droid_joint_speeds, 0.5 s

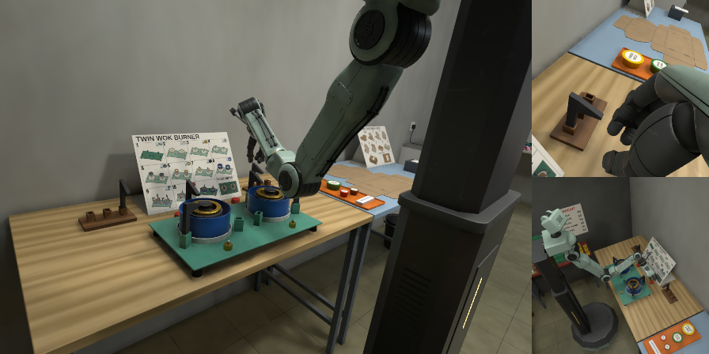R joints 9 24 99 -34 -96 75, 673 -201 197, 33 -1 -95, 1 -100 1, 19, tips 20 37 149, 30 75 150, 8 75 150, -13 48 79. Torso joints 675. Base. Camera -247 589 503, 70 -65 -30, -66 -75 10

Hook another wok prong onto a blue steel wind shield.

[0.15, 0.50, -0.95, 0.01, 0.26, -0.01, 0.83, 0.000, 0.000, 0.000, 0.000, 0.000, 0.000, 0.000, 0.000, 0.000, 0.000, 0.000, 0.000, 0.000, 0.000, 0.000, 0.000]
